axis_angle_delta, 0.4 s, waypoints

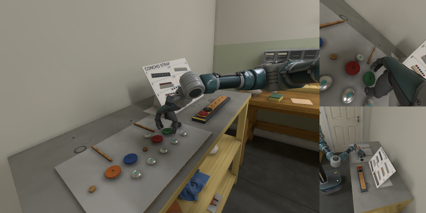R 538 -284 32, 2 0 -100, 98 -21 2, 56, tips 15 11 124, 24 83 126, 6 82 126, -10 40 66, -21 39 60. Base. Camera 283 194 352, 47 -80 -37, -88 -47 -9

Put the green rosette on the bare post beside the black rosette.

position: 0.0 0.0 -1.2; gripper: 5.6; thumb: 0.0 0.0 0.0; index: 0.0 0.0 0.0; middle: 0.0 0.0 0.0; ring: 0.0 0.0 0.0; little: 0.0 0.0 0.0
